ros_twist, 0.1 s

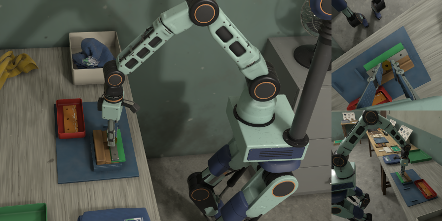R 533 -4 81, 0 1 -100, 24 97 1, 29. Base. Camera 627 1343 1365, -15 -75 -65, -99 13 8

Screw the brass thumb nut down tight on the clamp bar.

twist: {linear: {x: -0.001, y: -0.004, z: 0.000}, angular: {x: -0.04, y: 0.00, z: -2.04}}
gripper: {position: 0.020}
cmd_vel: {linear: {x: 0.000, y: 0.000}, angular: {z: 0.00}}
